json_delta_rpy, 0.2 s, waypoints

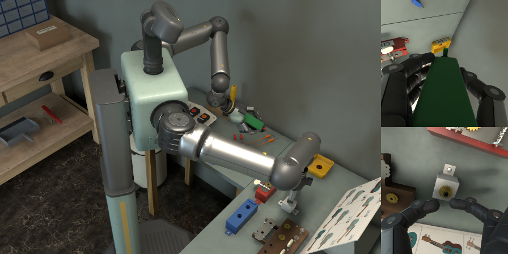R 548 -260 74, 0 1 -100, 61 80 1, 13, tips 0 -16 129, 23 102 129, 0 15 131, -23 102 129. L 504 43 214, 76 -23 -60, 60 60 53, 36, tips 0 27 144, 23 -24 146, 0 -27 146, -23 -24 146. Base. Camera -156 -1132 1346, 22 72 -66, 96 -28 2

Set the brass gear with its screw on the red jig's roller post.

{"right": {"position": {"x": 1.2, "y": 0.4, "z": -12.1}, "thumb": {"thumb_x": 0.0, "thumb_y": -0.2, "thumb_z": 0.1}, "index": {"index_x": 0.0, "index_y": -0.5, "index_z": 0.5}, "middle": {"middle_x": 0.0, "middle_y": -0.6, "middle_z": -0.1}, "ring": {"ring_x": 0.0, "ring_y": -0.4, "ring_z": 0.5}}, "left": {"position": {"x": -0.1, "y": 0.3, "z": 0.7}, "rotation": {"roll": 0.0, "pitch": 0.1, "yaw": 0.0}, "grip": 0.17, "thumb": {"thumb_x": 0.0, "thumb_y": -30.2, "thumb_z": -12.1}, "index": {"index_x": 0.0, "index_y": 16.5, "index_z": -5.0}, "middle": {"middle_x": 0.0, "middle_y": 19.8, "middle_z": -6.8}, "ring": {"ring_x": 0.0, "ring_y": 16.4, "ring_z": -5.0}}, "base": {"forward": -0.1, "left": 0.0, "turn_left": 0.0}}
